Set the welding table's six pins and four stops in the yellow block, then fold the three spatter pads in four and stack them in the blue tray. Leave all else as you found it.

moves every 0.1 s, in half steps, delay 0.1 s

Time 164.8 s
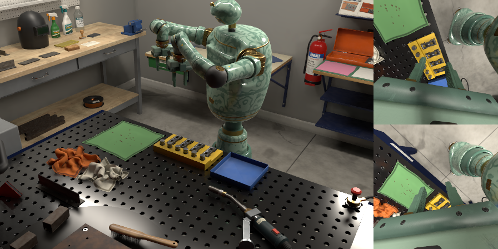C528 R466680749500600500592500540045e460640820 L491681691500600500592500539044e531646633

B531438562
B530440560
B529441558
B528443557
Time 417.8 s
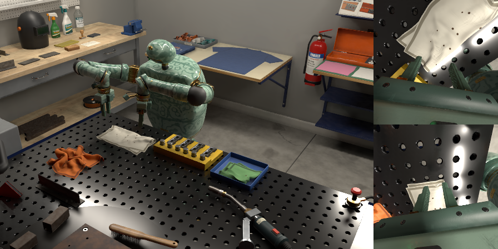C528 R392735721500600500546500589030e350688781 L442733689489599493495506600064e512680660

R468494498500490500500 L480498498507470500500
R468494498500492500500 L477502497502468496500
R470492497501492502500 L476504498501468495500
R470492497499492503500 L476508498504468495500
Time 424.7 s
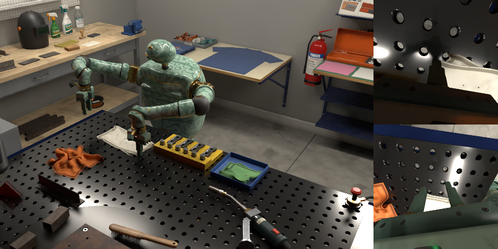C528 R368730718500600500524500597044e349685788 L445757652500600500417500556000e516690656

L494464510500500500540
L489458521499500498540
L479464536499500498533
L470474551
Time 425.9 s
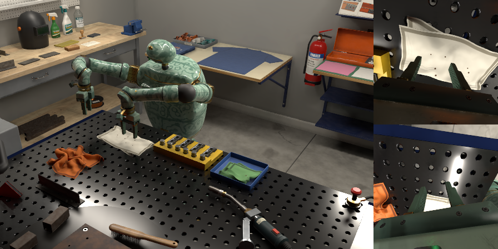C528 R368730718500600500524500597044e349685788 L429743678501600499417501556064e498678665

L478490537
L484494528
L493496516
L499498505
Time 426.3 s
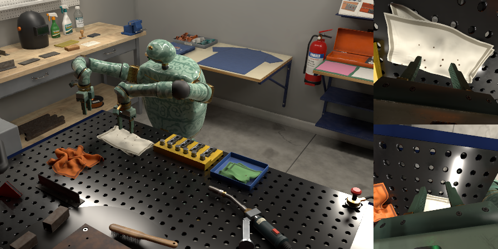C528 R368730718500600500524500597044e349685788 L424741686501600500417501556064e492675668

hold
hold
L500508500500502500500
L497518499
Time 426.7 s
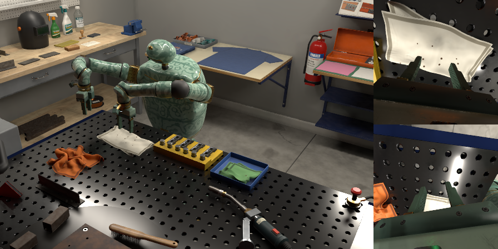C528 R368730718500600500524500597044e349685788 L423741687500600500417500556064e492675668

L496530500500504500500
L495536499500506500500
L495538499501506502500
L495538499501506502500
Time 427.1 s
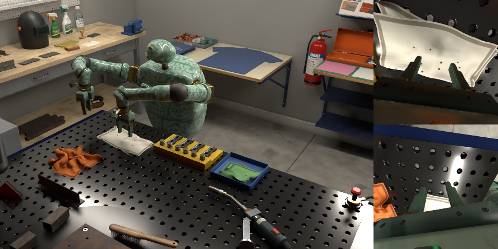C528 R368730718500600500524500597044e349685788 L422748686501600500419500559064e490679667

L496532500500506500500
L497524502
L498512501498502501500
hold
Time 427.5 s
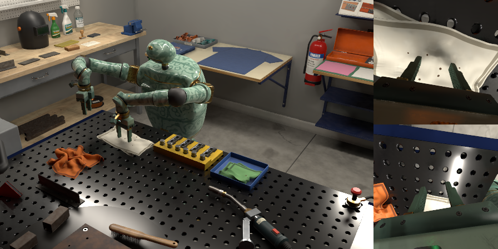C528 R368730718500600500524500597044e349685788 L421755686500600500421500561064e489684666

hold
hold
L501502502
L501506502
L500508500
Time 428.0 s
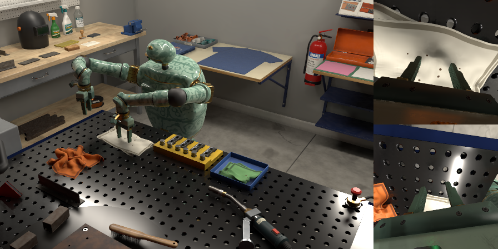C528 R368730718500600500524500597044e349685788 L421755686500600500421500562064e489684666

L500508500500500500486
hold
L501502502
L501502502
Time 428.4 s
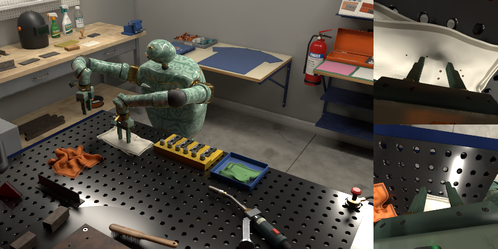C528 R368730718500600500524500597044e349685788 L421757686500600500421500562050e488685666

L501506502500500500490
L501508502500500500490
L503508501500500500495
hold
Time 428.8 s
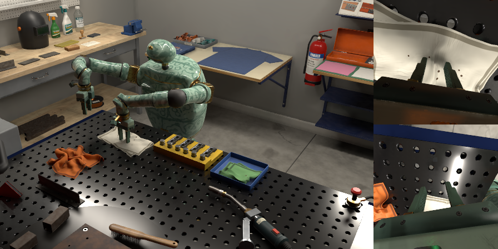C528 R368730718500600500524500597044e349685788 L421757686500600499421500562040e488686666

hold
hold
L500506500502500499490
L500506500502500499490
L500508500500500500496
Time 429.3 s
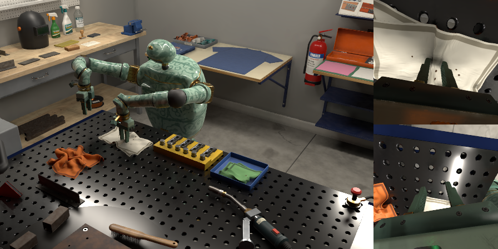C528 R368730718500600500524500597044e349685788 L421757686500600500421500562025e488686666

hold
L503506501500500500490
L501506502500500500490
L500508500500500500493
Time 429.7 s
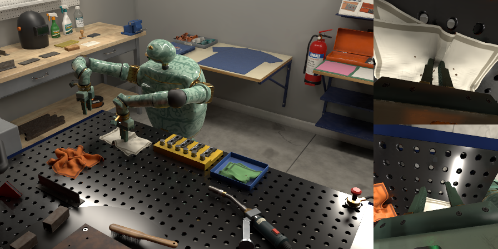C528 R368730718500600500524500597044e349685788 L421757686500600500421500562013e488686666

L502508499500500500494
L502508499
R500500500
hold
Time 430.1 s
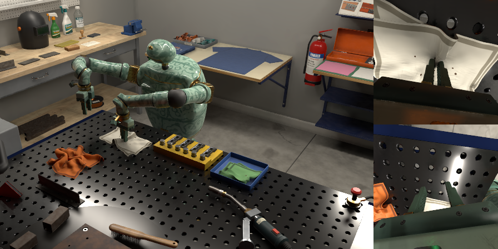C528 R368730718500600500524500597044e349685788 L421757686500600500421500562008e488686666

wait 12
L500500500
hold
hold
hold
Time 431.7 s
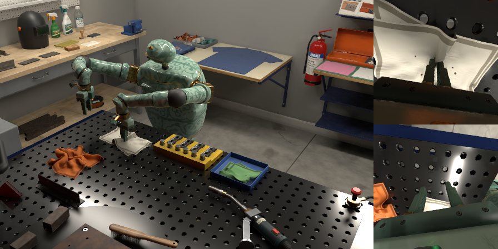C528 R368730718500600500524500597044e349685788 L421756686500600500421500562007e488685666

hold
L500500500
hold
hold
L501500502500500500495
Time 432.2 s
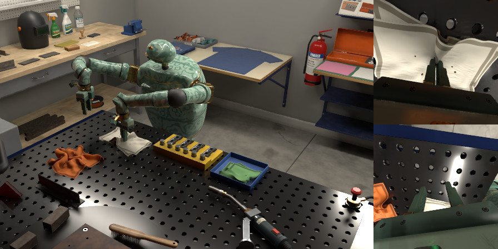C528 R368730718500600500524500597044e349685788 L421756686500600500421500562004e488685666

hold
L500500500
hold
hold
hold
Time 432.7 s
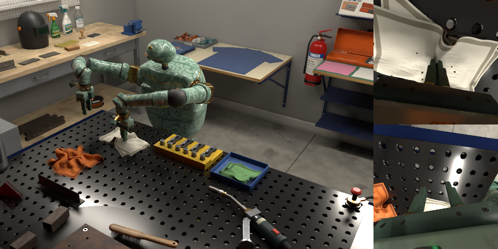C528 R368730718500600500524500597044e349685788 L421756686500600500421500562003e488685666

L501500502500500500510
L501500502500500500504
hold
hold
L500498500500500500497
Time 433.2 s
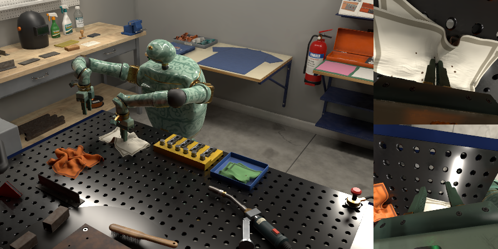C528 R368730718500600500524500597044e349685788 L421756686500600500421500562005e488685666

hold
L502500499500500500504
hold
L501500502
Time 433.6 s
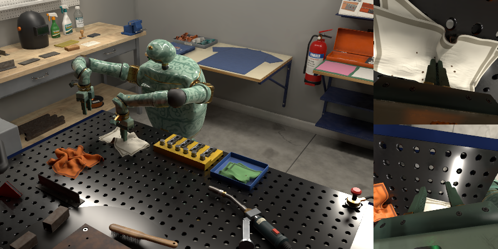C528 R368730718500600500524500597044e349685788 L421756686500600500421500562005e488685666

L501500502500500500497
hold
L500500500500500500504
hold
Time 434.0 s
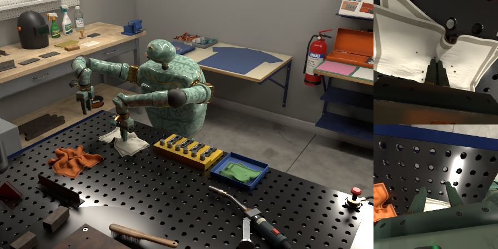C528 R368730718500600500524500597044e349685788 L421756686500600500421500562003e488685666

hold
L501498502500500500497
hold
hold
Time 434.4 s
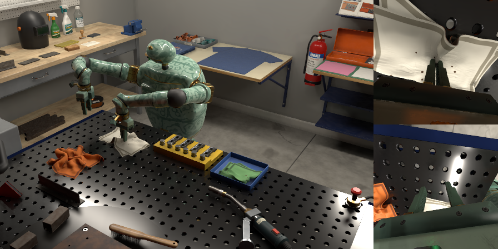C528 R368730718500600500524500597044e349685788 L421756686500600500421500562003e488685666

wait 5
L503500501
L504498500
L504490500
L503480501
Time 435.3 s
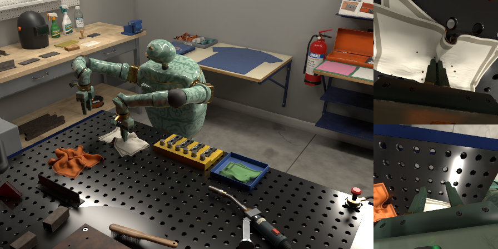C528 R368730718500600500524500597044e349685788 L421756686500600500421500562003e489685666

L501474502
L501472502
L501472502
L503474501
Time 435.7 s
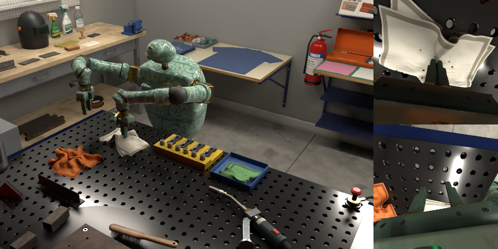C528 R368730718500600500524500597044e349685788 L421751686500600500421500562003e489682667

L502478499
L500484500
hold
L501496502498500501500
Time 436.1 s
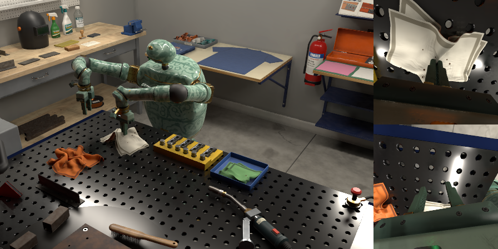C528 R368730718500600500524500597044e349685788 L421747686500600500421500562003e490680667

hold
hold
L500492500
L502484499
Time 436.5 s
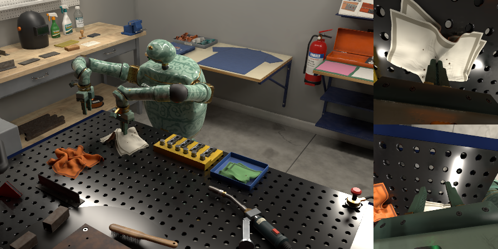C528 R368730718500600500524500597044e349685788 L421746686500600500421500562003e490679667

L504474500498498501500
L504468500
L505462501498498501500
L504458500
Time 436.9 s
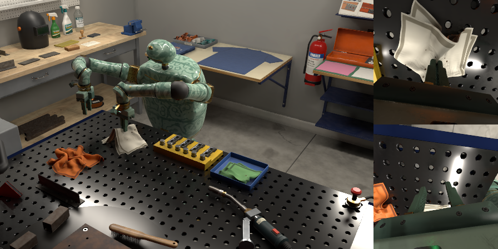C528 R368730718500600500524500597044e349685788 L422741686499600499421500561003e491676668

L507456500498498501500
L506456499497498502500
L504456500
L504458500498500501500
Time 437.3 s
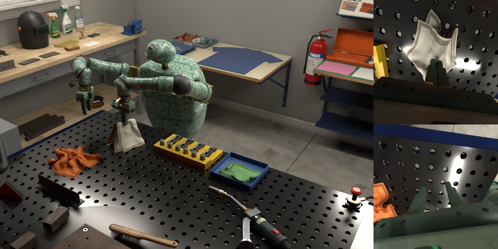C528 R368730718500600500524500597044e349685788 L423731685498600497420500560003e494671670

L504458500497498502500
L507458500
L505460501498498501500
L504464500498498501500
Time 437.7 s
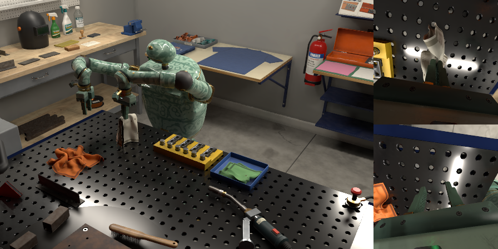C528 R368730718500600500524500597044e349685788 L424723685497600496419500559003e496666672

L504472500
L503480501498500501500
L501488502
hold
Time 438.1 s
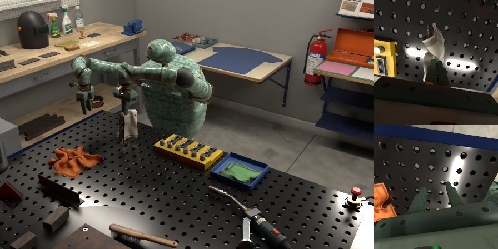C528 R368730718500600500524500597044e349685788 L424717685496600494419500559003e497663674

hold
hold
hold
hold
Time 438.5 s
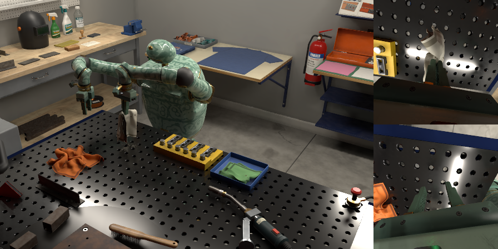C528 R368730718500600500524500597044e349685788 L424717685496600494419500559003e497662674

hold
hold
hold
hold
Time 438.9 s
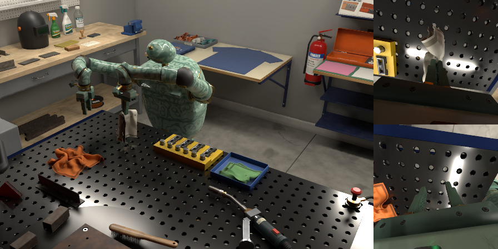C528 R368730718500600500524500597044e349685788 L424717685496600494419500559003e497663674

hold
hold
hold
hold
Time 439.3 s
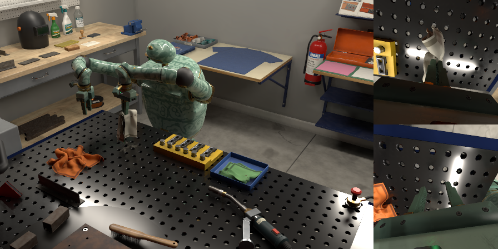C528 R368730718500600500524500597044e349685788 L424717685496600494419500559003e497663674

hold
hold
hold
hold
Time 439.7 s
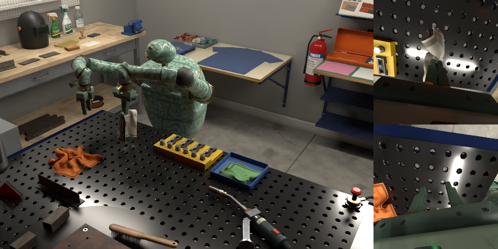C528 R368730718500600500524500597044e349685788 L424717685496600494419500559003e497663674

hold
hold
hold
hold
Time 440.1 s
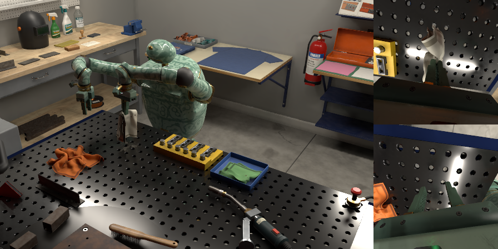C528 R368730718500600500524500597044e349685788 L424717685496600494419500559003e497663674

hold
hold
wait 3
L508496490498500501500
L515494479
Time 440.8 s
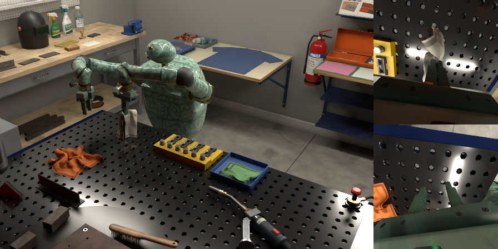C528 R368730718500600500524500597044e349685788 L424717685496600494419500559003e497663674

L525490469496498500500
L532490460494498501500
L537486452492498502500
L540484446492498502500
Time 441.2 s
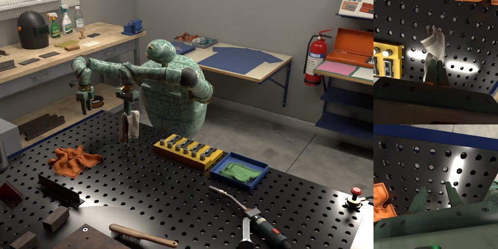C528 R368730718500600500524500597044e349685788 L429716679495600491419501558003e503662672

L543484444491498501500
L542486445491498501500
L542486445492498502500
L543486447492498502500
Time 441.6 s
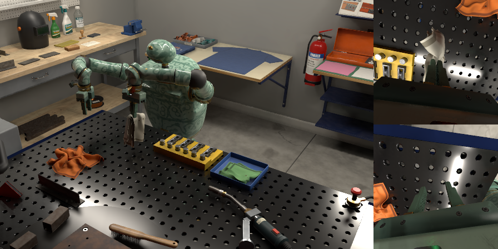C528 R368730718500600500524500597044e349685788 L438713667494599486418503557003e513663669

L546486449491498501500
L549488450493498500500
L553490452493498497500
L556494457
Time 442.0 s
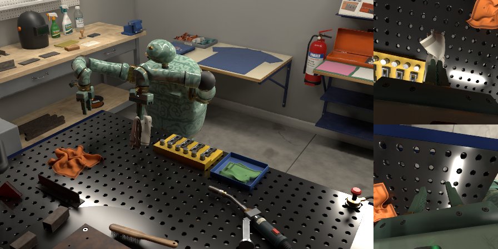C528 R368730718500600500524500597044e349685788 L447710655493598480417505556003e523665667

L558496461497500495500
L559496462497500495500
L559496462497500495500
L559496462497500495500
